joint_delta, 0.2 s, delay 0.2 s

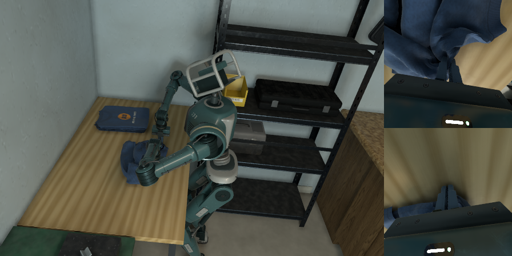R joints 91 54 -124 129 69 -65 -10, 312 -212 812, 0 -1 -100, -100 1 0, 3. L joints 75 36 -102 124 67 -81 2, 315 101 821, 2 1 -100, -100 0 -2, 7. Torso joints 386. Base. Camera 151 1404 2025, -2 -83 -55, -99 -4 9

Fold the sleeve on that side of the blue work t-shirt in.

R526505510518529466498498 L516509513517523486500501
